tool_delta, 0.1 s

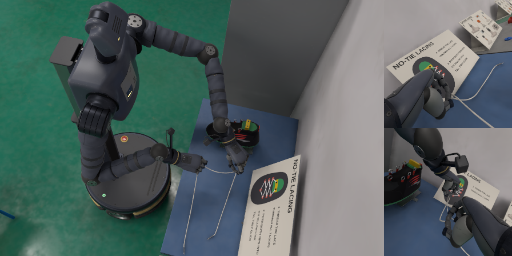R 87 1515 659, 36 93 9, 92 -34 -22, 0, tips 18 39 106, 20 51 108, 7 44 67, -10 42 60, -22 41 54. L 244 1518 631, 9 93 -36, -62 33 71, 0, tips 18 -39 107, 19 -51 109, 6 -45 63, -10 -43 56, -22 -42 51. Base. Camera 1637, 3 87 49, 100 -4 0

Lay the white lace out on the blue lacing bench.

R510487538506499510500t500502499i500497498m500500499r500500499l500500500 L490520530493501496500t500494497i501507495m500500500r500500500l501501501 B500500500
